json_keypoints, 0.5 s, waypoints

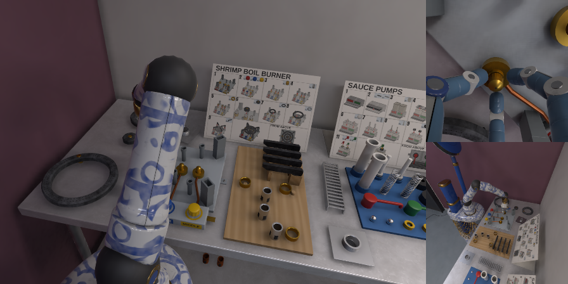R 499 129 51, 0 -1 -100, -91 -42 0, 26, tips 0 -20 146, 18 11 146, -19 10 147. Base. Camera -159 -168 701, 77 11 -62, 18 -98 6
{"arm": {"points": [498.5, 129.6, 171.4, 519.8, 138.2, 51.4, 478.1, 119.1, 51.4], "thumb": [0.0, -20.4, 146.1], "index": [18.3, 10.8, 146.2], "middle": [-18.6, 10.2, 146.9]}, "base": [0.0, 0.0, 0.000]}

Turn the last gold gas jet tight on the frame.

{"arm": {"points": [498.7, 129.8, 171.5, 513.2, 135.3, 51.5, 484.8, 122.4, 51.6], "thumb": [0.0, -12.7, 146.9], "index": [11.9, 6.8, 147.0], "middle": [-11.2, 6.5, 147.0]}, "base": [0.1, 0.2, 0.000]}
